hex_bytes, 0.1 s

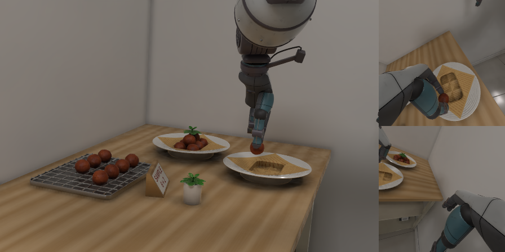R 575 243 1288, 0 100 0, -50 0 86, 119, tips 21 -14 152, 30 130 154, 6 130 155. L 179 288 1177, -6 94 -34, -16 -35 -92, 14, tips 22 -34 153, 23 -81 154, 9 -55 86. Base. Camera 384, 1 22 98, 100 -6 0

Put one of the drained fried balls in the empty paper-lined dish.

800800800800800800000800800800800800800800800800800800800800800800EB2800800800800800800800800800800800800
